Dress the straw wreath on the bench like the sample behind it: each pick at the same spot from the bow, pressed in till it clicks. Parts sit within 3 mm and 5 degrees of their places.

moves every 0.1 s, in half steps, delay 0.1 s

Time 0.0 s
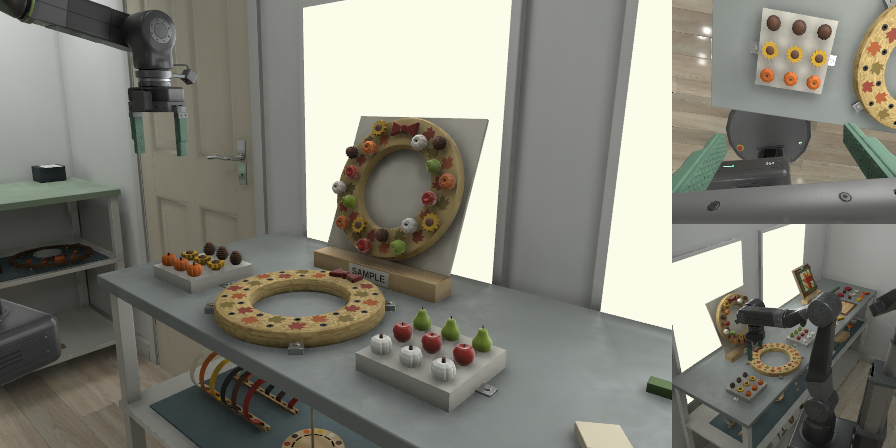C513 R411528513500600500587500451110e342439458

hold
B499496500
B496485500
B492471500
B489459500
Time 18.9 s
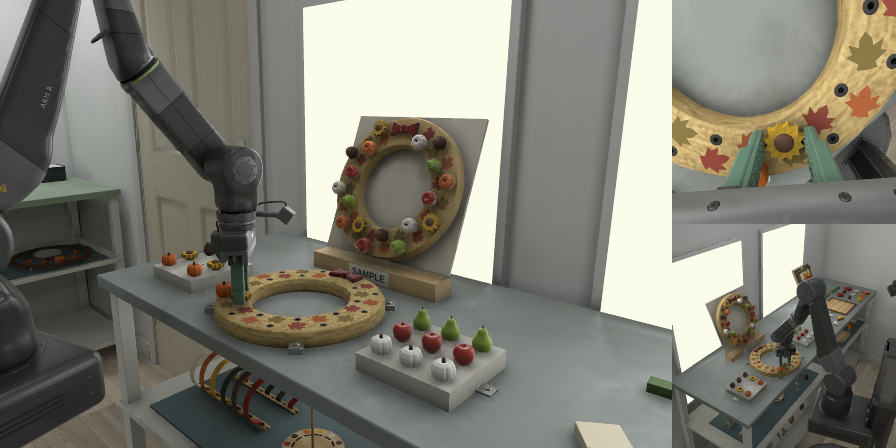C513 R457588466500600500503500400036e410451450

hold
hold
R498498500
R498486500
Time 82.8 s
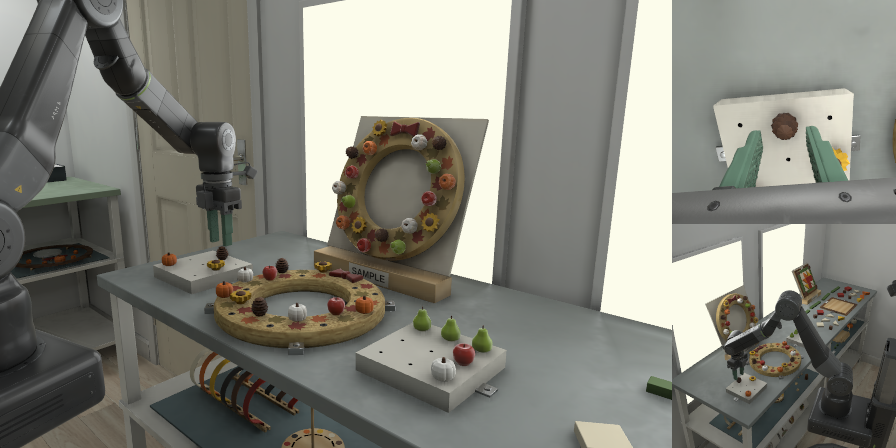C513 R434581533500600500572500431040e394459478

R500506498
R502520498
R502528498
R500530498
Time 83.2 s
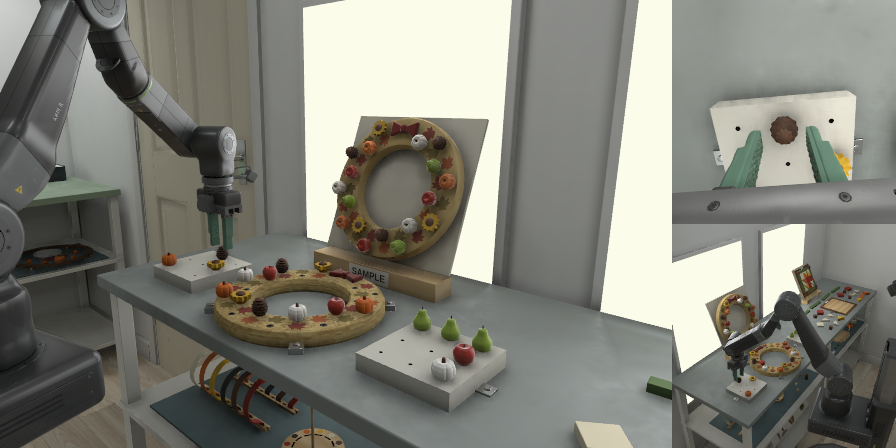C513 R434584533500600500572500431040e395460479

R500524498
R500516498
R500506498
hold
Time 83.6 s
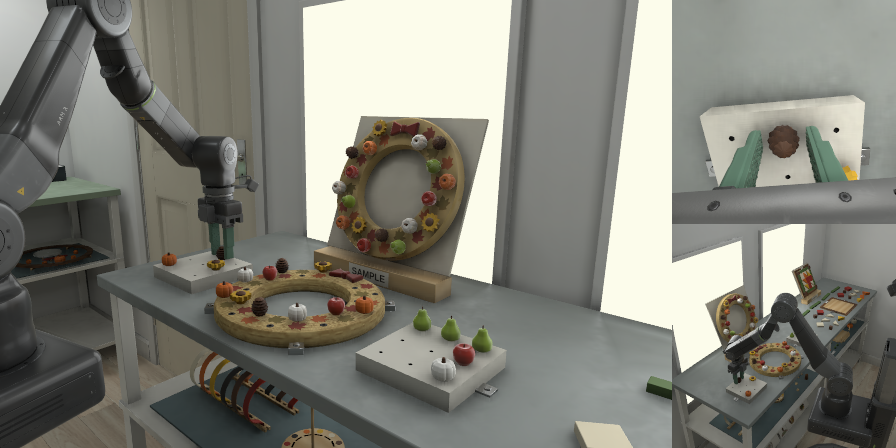C513 R434589533500600500572500431040e396462482

hold
R500500498500500500474
hold
hold
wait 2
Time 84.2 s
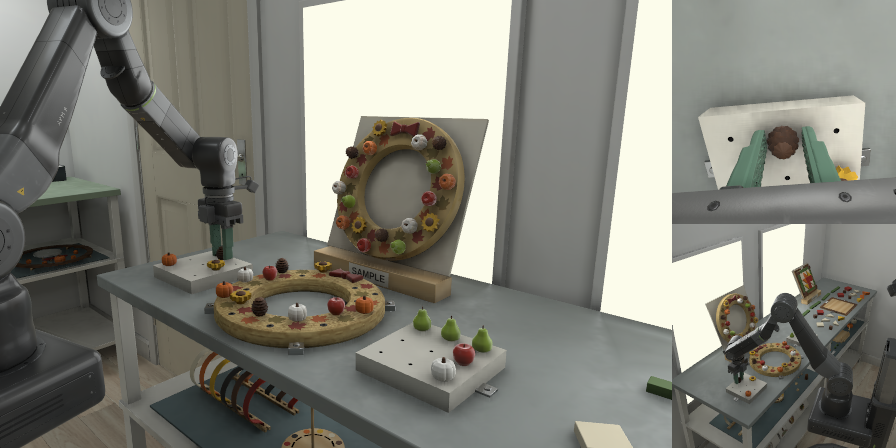C513 R434589533500600500572500431026e396463482

hold
R498484498500500500490
R498462498
R507444493
R521436484
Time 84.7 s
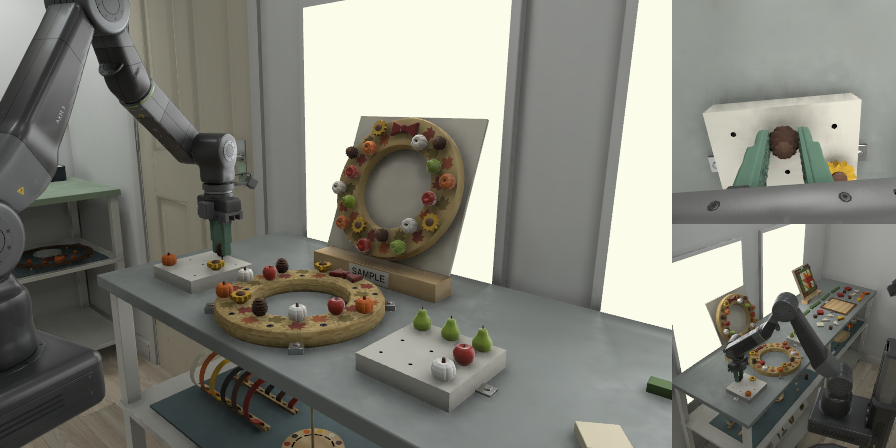C513 R434585533500600500572500431025e395461480

R542446470
R568468454
R585486442
R589496438
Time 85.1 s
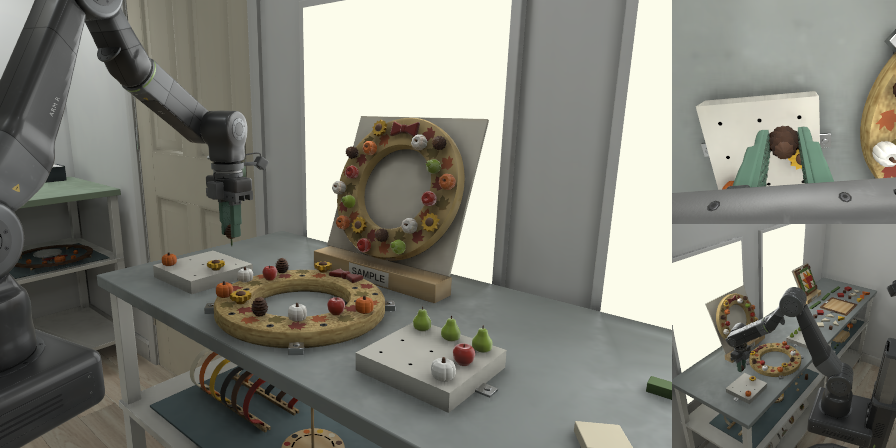C513 R443574527500600500573500431025e398456472

R589498438
R589498438
R589500438
R587500438
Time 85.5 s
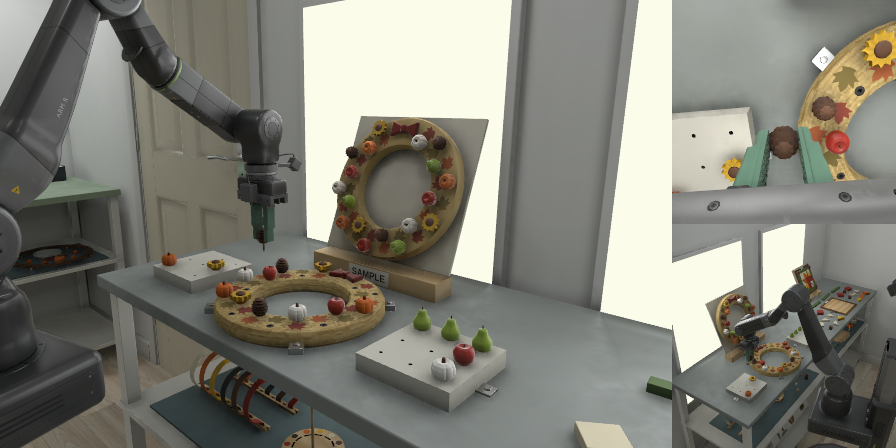C513 R463574514500600500573500431025e408457467

R587498438
R587498440
R587498440
R587498438
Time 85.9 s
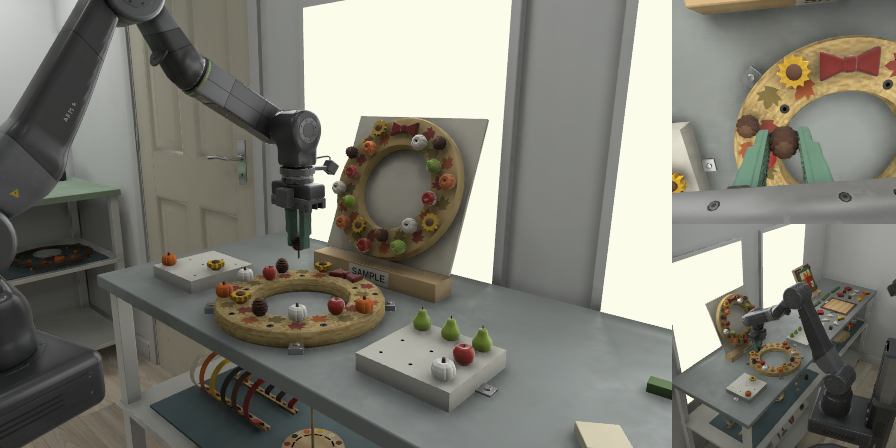C513 R483574500500600500572500431025e419460463

R587500438
R587498440
R585500442
R581506443
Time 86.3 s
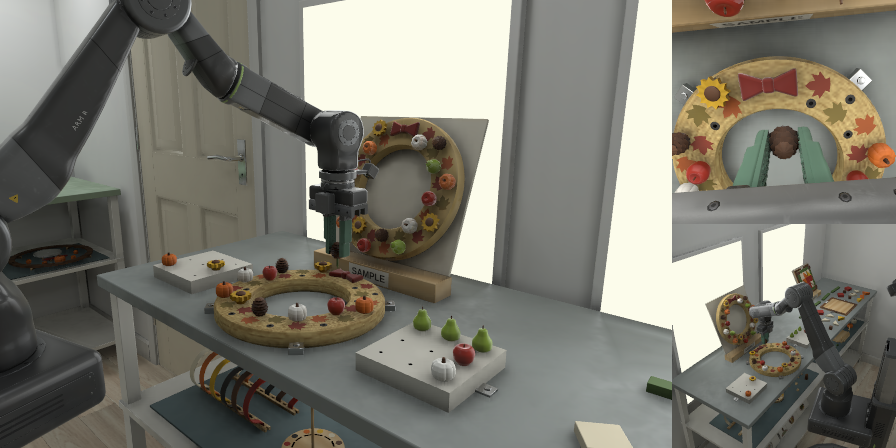C513 R503574487500600500572500431025e430465458

R564516454
R540528470
R519524486
R504510496
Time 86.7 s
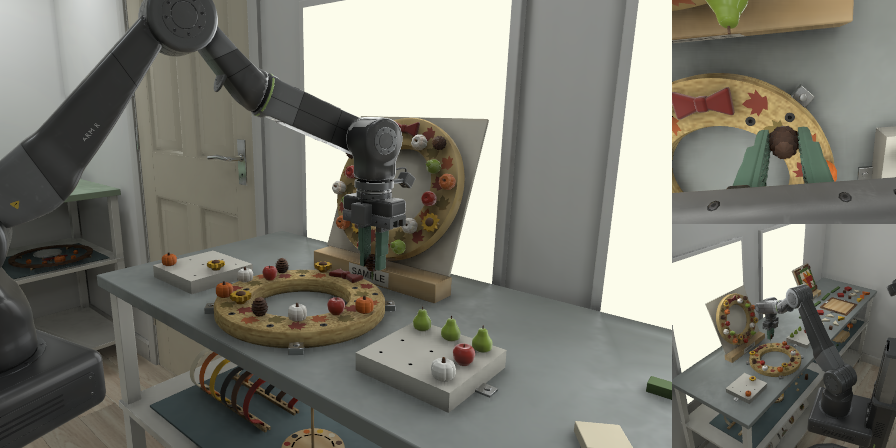C513 R517578477500600500572500431025e440472455

R498500498
hold
hold
hold
hold
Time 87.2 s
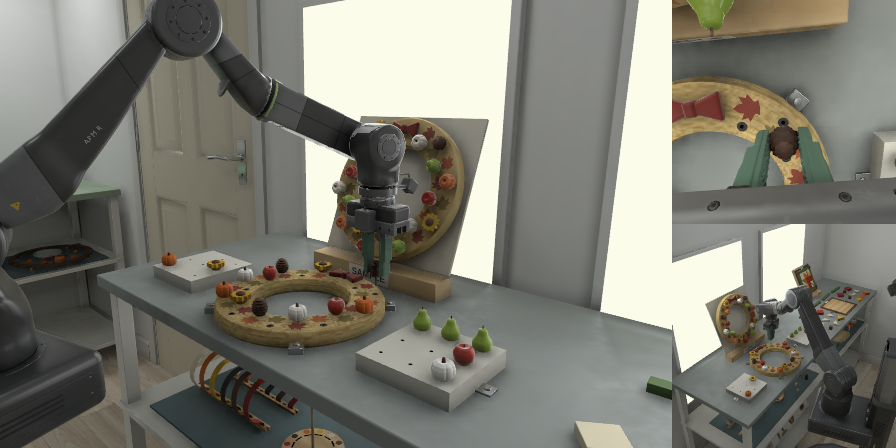C513 R518579477500600500572500431025e441473455

R496498500
hold
R496496500
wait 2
R496510498
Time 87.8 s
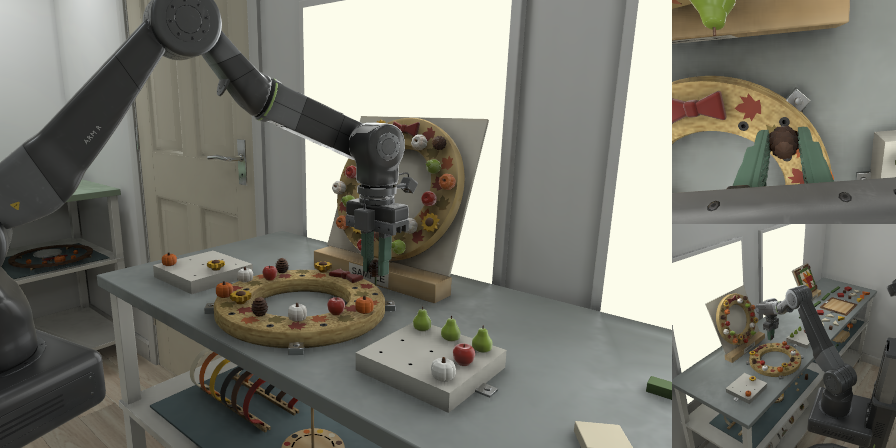C513 R518579477500600500572500431025e441473455

R496520498
R498528498
R498530498
R498532498
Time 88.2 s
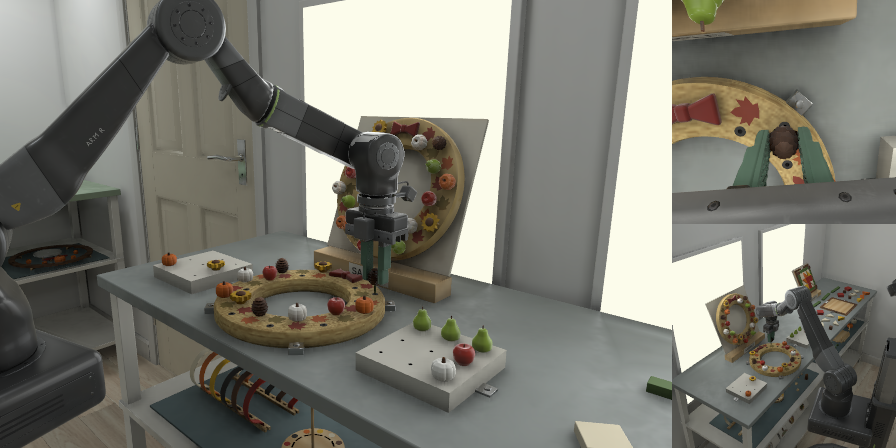C513 R518584477500600500572500431025e442474456

R498528500
R498518500
R498512500
R498504500
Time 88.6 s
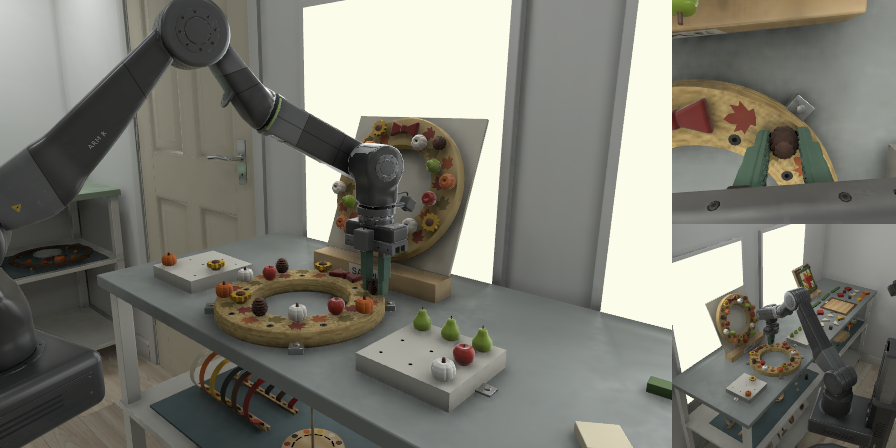C513 R518588477500600500572500431025e444477457

R498496500
R498494500
R498492500
hold
hold
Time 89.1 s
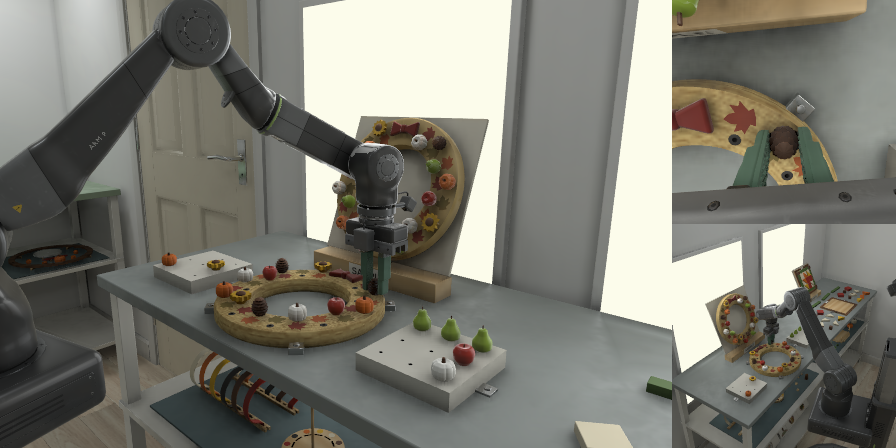C513 R518588477500600500572500431025e444476457

R498492500500498500515
hold
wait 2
R496494500500500500500
R496500498
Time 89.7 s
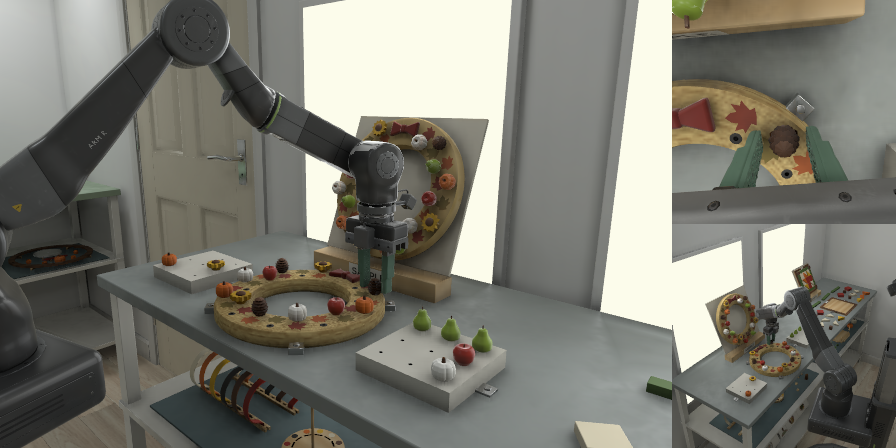C513 R518587477500600500573500431040e444476457

R496488498
R498464498
R505452490500498500500
R515458471500492500500
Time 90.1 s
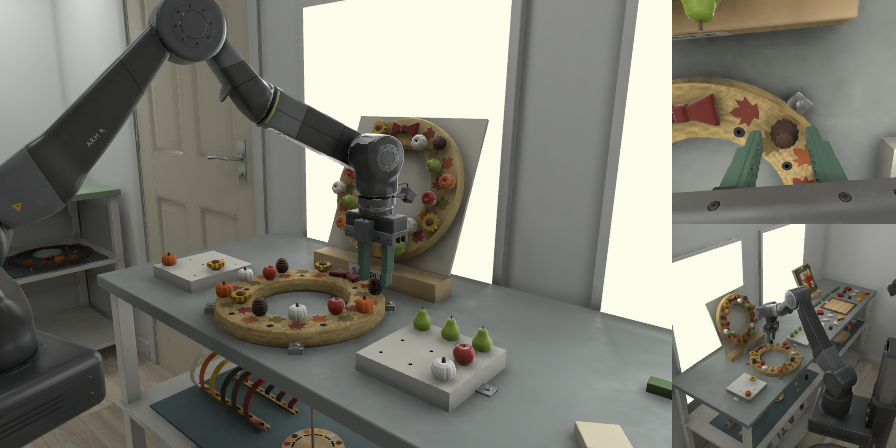C513 R518582476500600500573500431040e442475456

R529474447500490500500
R544486426500488500500
R551494417500488500500
R551498413500488500500
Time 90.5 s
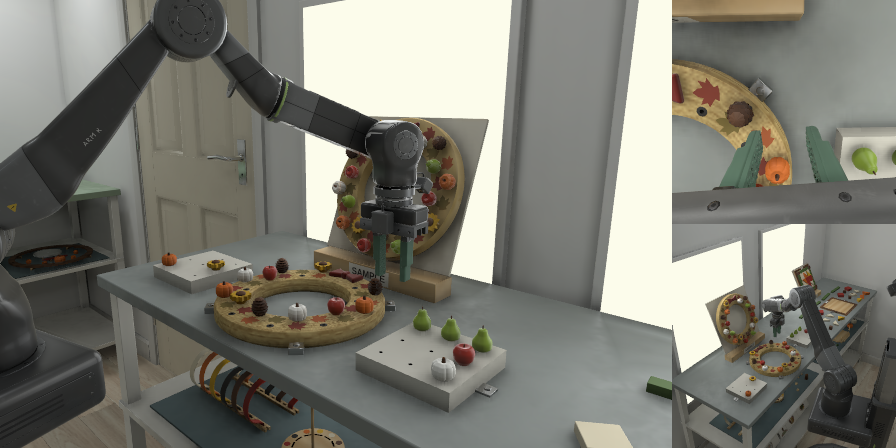C513 R526578464500600500578500438040e445474450

R551498413500490500500
R551498413500490500500
R551500415500488498500
R551498415500488498500
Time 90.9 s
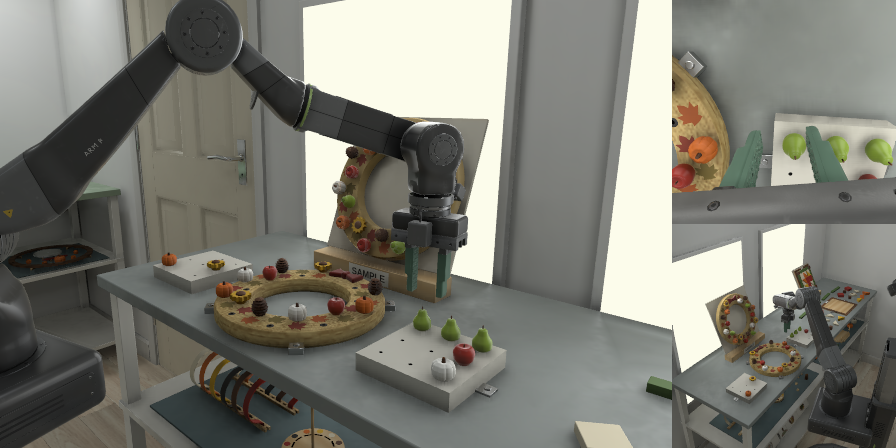C513 R538578445500600500583500444040e453479441

R551498415500490500500
R547498420500490500500
R540500432500490498500
R530504449
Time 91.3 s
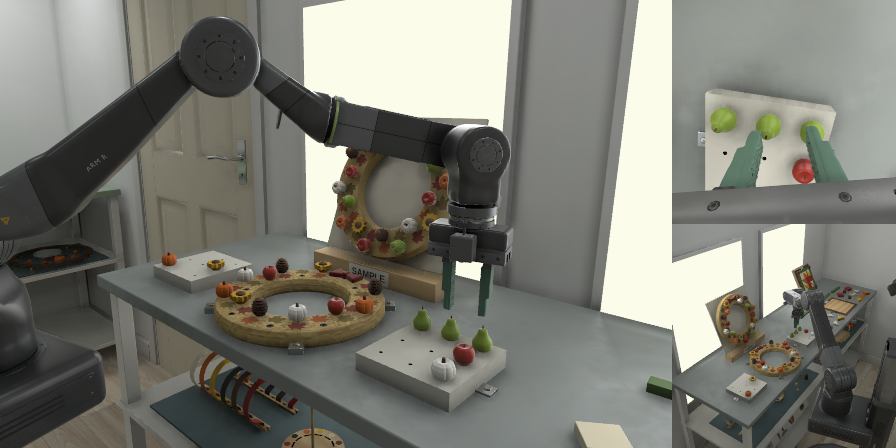C513 R549578427500600500587501452040e460488432

R515504469
R505500488
hold
hold
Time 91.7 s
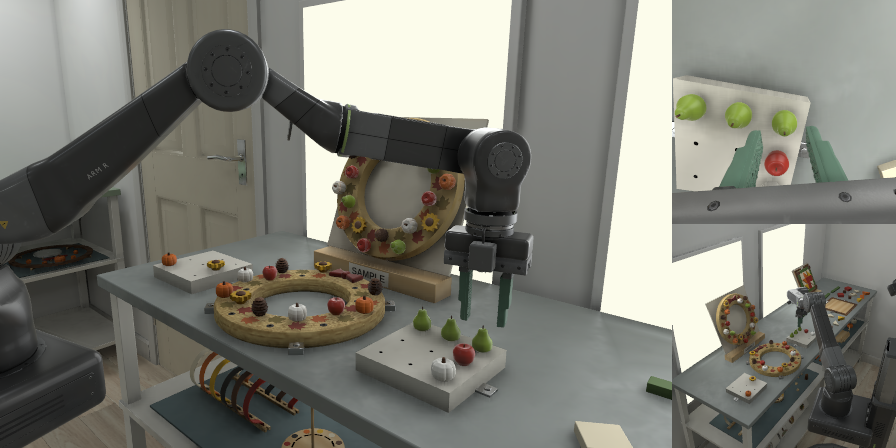C513 R552579421500600500588500453040e464492428

hold
R498516498
R498534498
R498540500
R498536500
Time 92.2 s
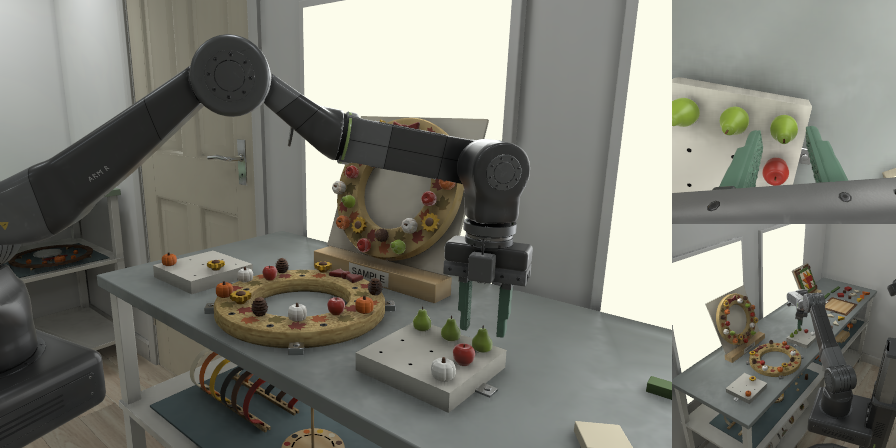C513 R552584421500600500588500453040e465493428

R498526500
R498512498
R498502498
hold
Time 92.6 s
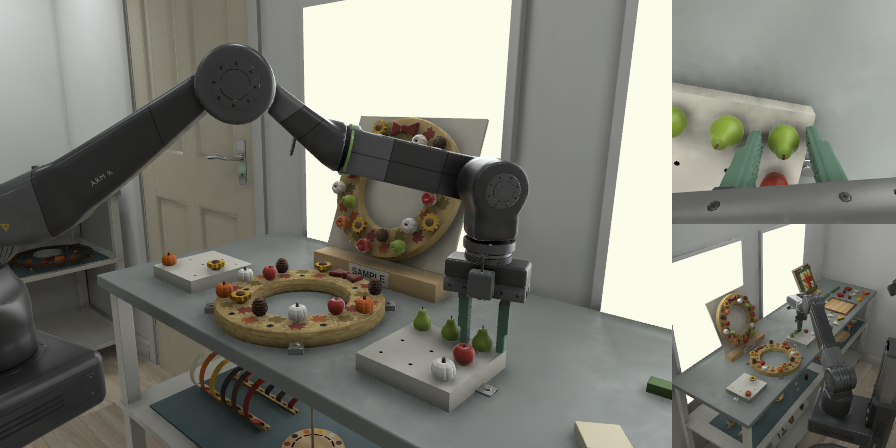C513 R553589421500600500588500453040e466496429

R498498500500500500476
hold
hold
hold
hold
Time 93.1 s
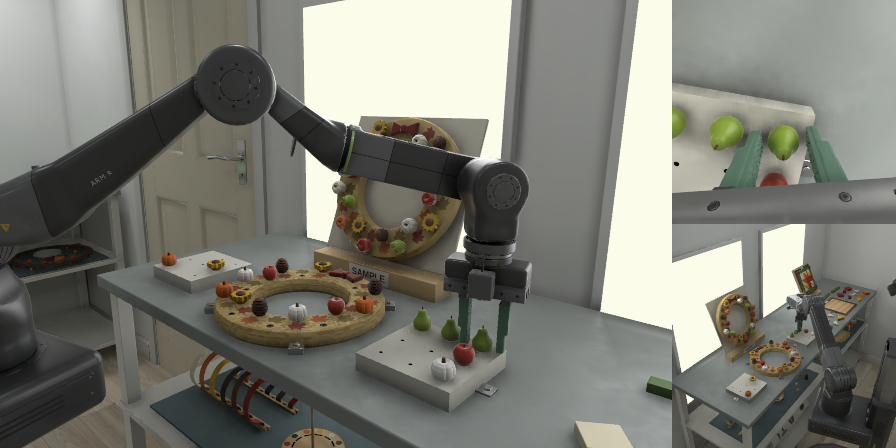C513 R553589421500600500588500453040e466496429

hold
R496494498500500500490
R496474498500500500490
R496450500
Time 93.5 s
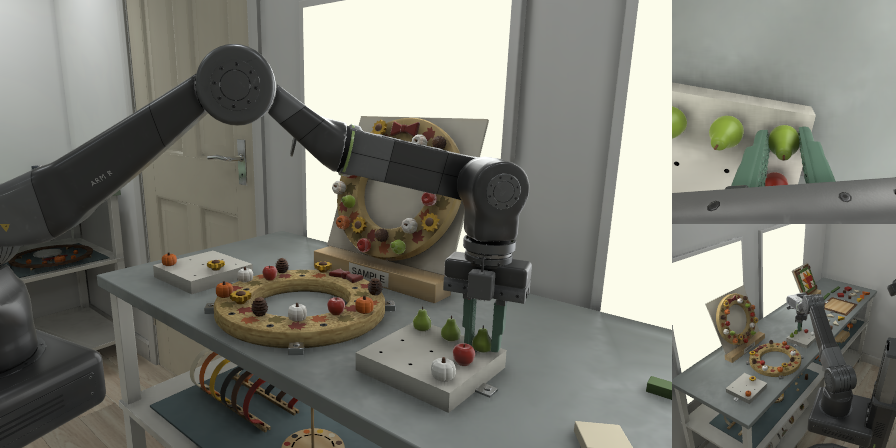C513 R552589421500600500588500453027e466496429

R490434503
R478430506
R447444513
R415464520
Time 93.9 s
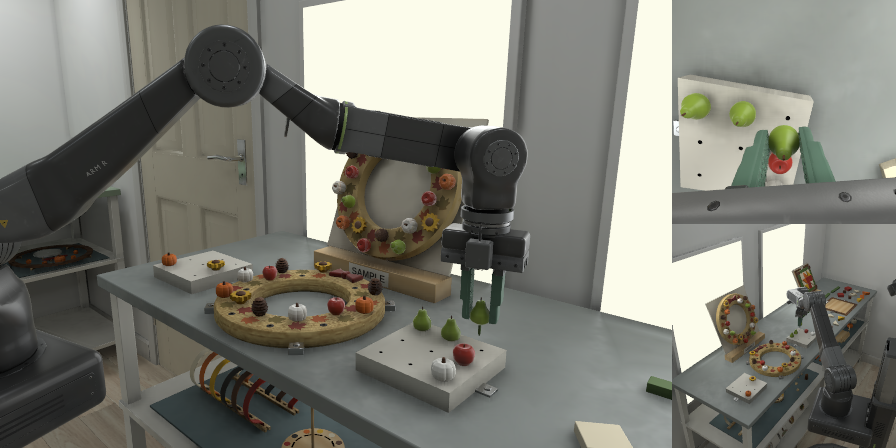C513 R550576422500600500588500453027e462489429

R398482525
R396492525
R396498525
R398498527
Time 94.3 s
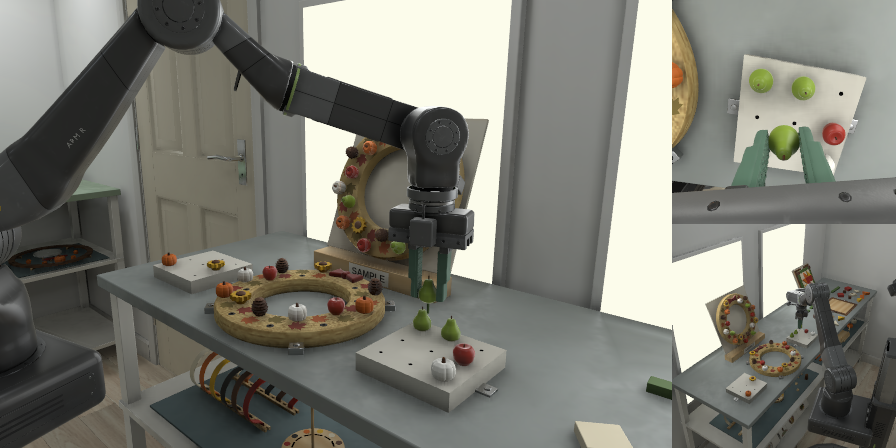C513 R530572427501600500588500453027e447471431

R396498527
R396498525
R396498525
R398498527
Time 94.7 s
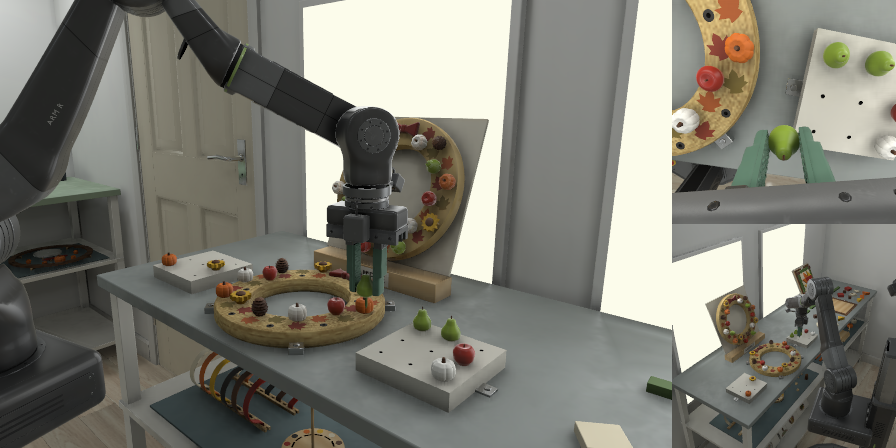C513 R508572433501600500588500453027e432459433

R398498527
R398500525
R404510525
R416522522
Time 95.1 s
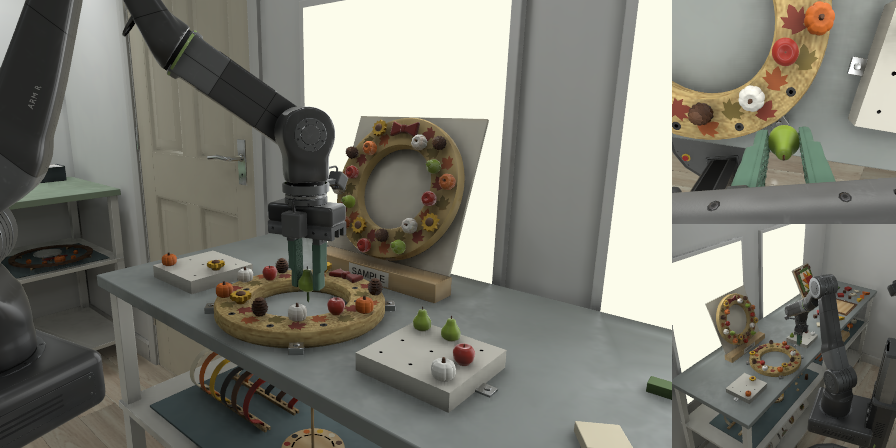C513 R486572439501600500588500453027e418450434

R443532513
R470536507
R490524503
hold
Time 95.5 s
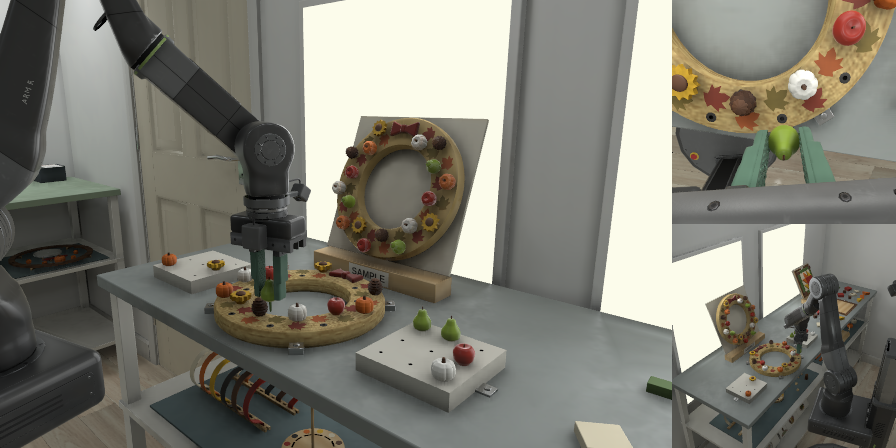C513 R473578442500600500588500453027e414449436

hold
hold
R498510500
R498522500
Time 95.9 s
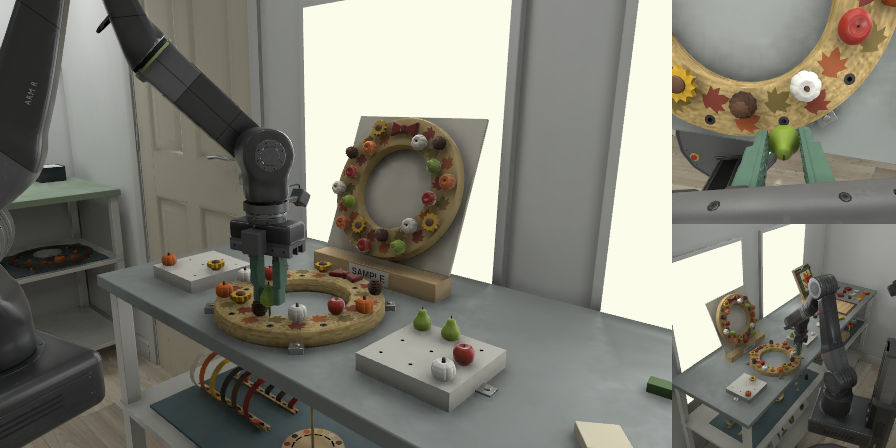C513 R473579442500600500588500453027e414449436

R498530500
R498532500
R498530500
R498528500
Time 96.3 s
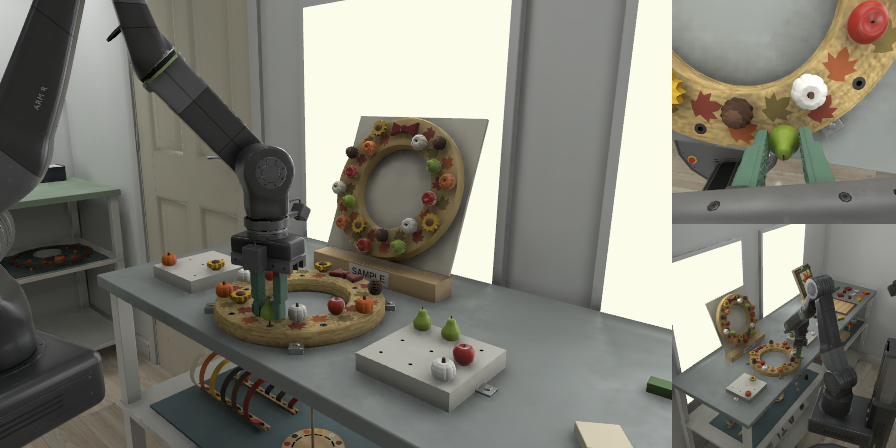C513 R473586442500600500588500453027e419452438

R498520500
hold
R498504500
R498496500
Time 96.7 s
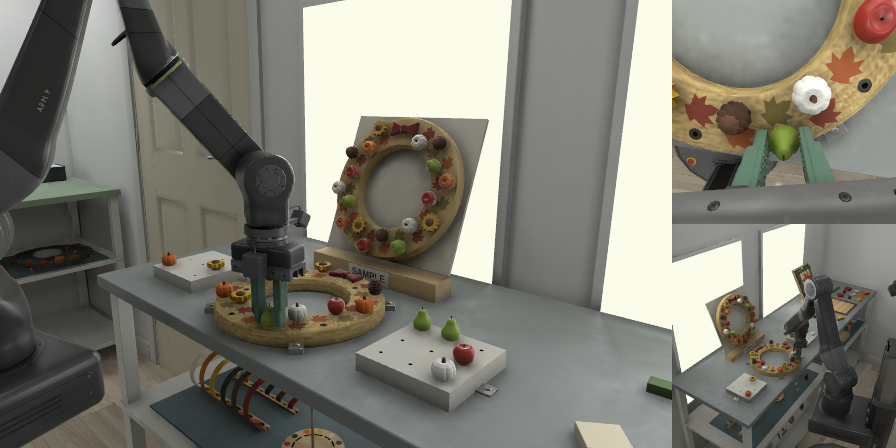C513 R473588442500600500588500453027e421453439

R498494500
hold
hold
R498492500500500498513
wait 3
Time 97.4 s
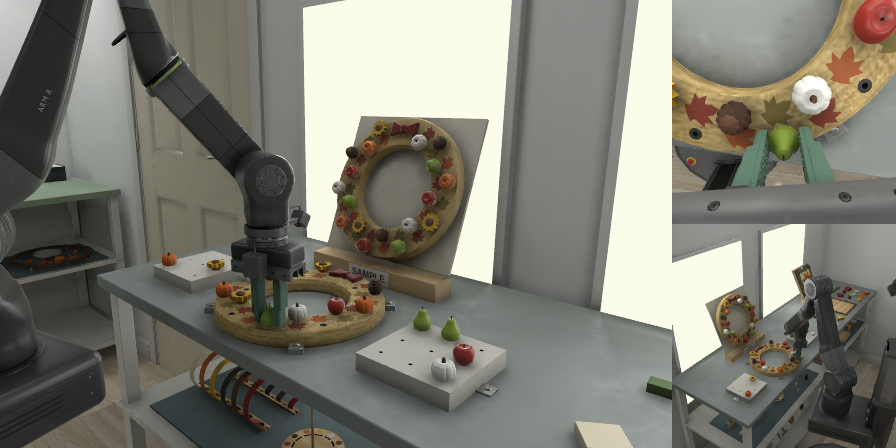C513 R473588442500600500588500453027e421453439

hold
R498498498
R498488498
R498466500
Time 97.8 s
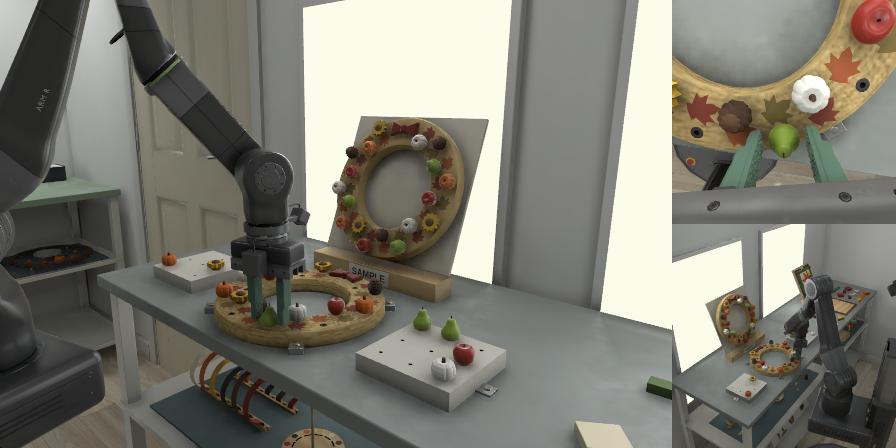C513 R473587442500600500588500453040e420452439

R507454493500502500500
R526458482
R549470468500502500500
R566486456500504500500
